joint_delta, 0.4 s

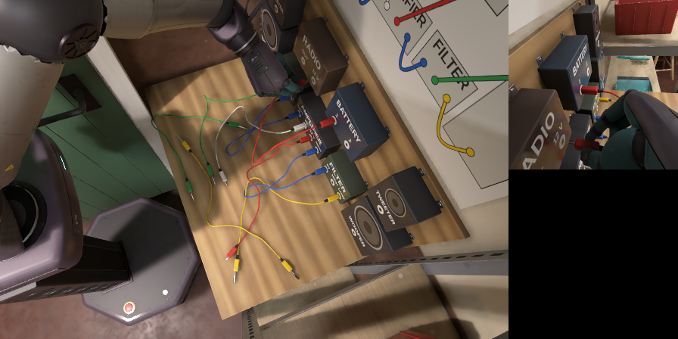R joints -9 50 23 86 99 -71 3, 662 84 287, 66 -8 -74, -12 -99 0, 1, tips 14 35 124, 16 57 126, 6 45 63, -10 43 56, -22 42 51. Torso joints 839. Base. Camera 404 -233 892, 15 27 -95, 92 -38 4

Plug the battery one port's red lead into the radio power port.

R500521502452514488466499t503522491i504478490m500500500r500500500l501500500 B500500500
